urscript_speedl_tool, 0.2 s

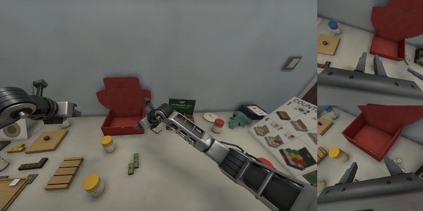R -93 412 428, -55 71 44, 62 0 78, 78. L -360 284 351, -10 71 70, 99 0 13, 22. Base. Camera 1359, 0 56 83, 100 0 0

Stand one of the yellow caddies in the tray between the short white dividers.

speedl(in_tool([0.068, -0.217, 0.083, 0.17, 0.00, -0.18]), a=5) # right
rq_move(74) # right
speedl(in_tool([0.000, 0.000, 0.000, 0.00, 0.00, 0.00]), a=5) # left
rq_move(204) # left
set_base([0.000, 0.000, 0.00])
